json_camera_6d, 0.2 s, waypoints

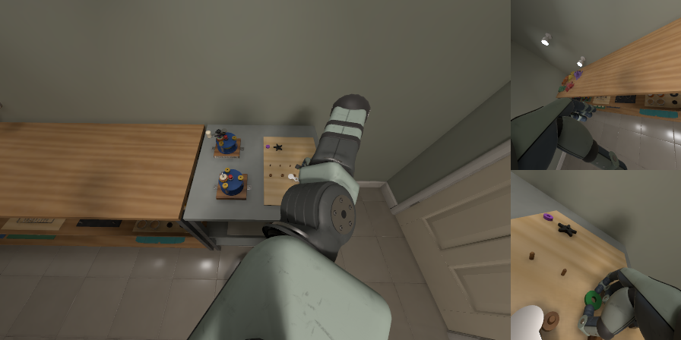R 242 -2 890, -25 49 83, 28 -79 55, 13, tips 15 21 90, 15 56 91, 5 36 56, -8 34 51. L -535 201 240, 0 57 82, 81 48 -34, 81, tips 13 10 103, 18 -89 104, 3 -89 105, -11 -90 102. Base. Head -54 55. Camera 734, 0 -57 -82
{"right": {"position": [0.242, -0.002, 0.890], "rotation": [-0.926, -0.372, -0.060, 0.280, -0.786, 0.551], "gripper": 0.013, "thumb": [0.015, 0.021, 0.090], "index": [0.015, 0.056, 0.091], "middle": [0.005, 0.036, 0.056], "ring": [-0.008, 0.034, 0.051]}, "left": {"position": [-0.535, 0.201, 0.240], "rotation": [0.586, -0.664, 0.464, 0.810, 0.480, -0.336], "gripper": 0.081, "thumb": [0.013, 0.010, 0.103], "index": [0.018, -0.089, 0.104], "middle": [0.003, -0.089, 0.105], "ring": [-0.011, -0.090, 0.102]}, "base": [0.000, 0.000, 0.000], "head": [-0.945, 0.961]}

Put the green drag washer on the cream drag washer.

{"right": {"position": [0.242, -0.003, 0.890], "rotation": [-0.927, -0.371, -0.060, 0.280, -0.787, 0.550], "gripper": 0.000, "thumb": [0.014, 0.024, 0.089], "index": [0.015, 0.051, 0.090], "middle": [0.005, 0.036, 0.055], "ring": [-0.008, 0.034, 0.050]}, "left": {"position": [-0.534, 0.200, 0.240], "rotation": [0.586, -0.664, 0.464, 0.810, 0.480, -0.337], "gripper": 0.081, "thumb": [0.013, 0.010, 0.103], "index": [0.018, -0.089, 0.104], "middle": [0.003, -0.089, 0.105], "ring": [-0.011, -0.090, 0.102]}, "base": [0.000, 0.000, 0.000], "head": [-0.944, 0.961]}
